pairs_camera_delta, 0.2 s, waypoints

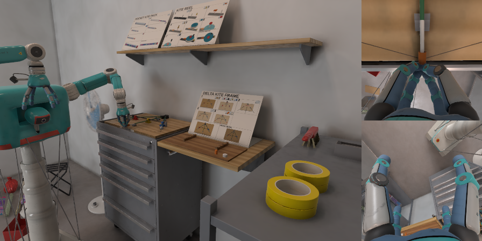R -593 -69 971, 0 97 24, 44 -21 87, 126, tips 0 -73 123, 72 0 123, 0 72 123, -72 0 123. L -375 31 1529, 8 94 33, 99 -10 3, 0, tips 0 5 123, 7 0 124, 0 -6 124, -7 0 124. Base. Camera 431, 0 -97 -24

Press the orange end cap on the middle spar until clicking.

R: position x=+1 y=+0 z=+1 rotation rx=-0.1 ry=+0.0 rz=+0.1 thumb thumb_x=+0 thumb_y=+0 thumb_z=+0 middle middle_x=+0 middle_y=+0 middle_z=+0 | L: position x=+7 y=-2 z=+8 rotation rx=+0.2 ry=-0.2 rz=-0.2 thumb thumb_x=+0 thumb_y=-33 thumb_z=-32 index index_x=-43 index_y=+0 index_z=-51 middle middle_x=+0 middle_y=+43 middle_z=-52 ring ring_x=+42 ring_y=+0 ring_z=-49 | base forward=+0 left=+0 turn_left=+0.0
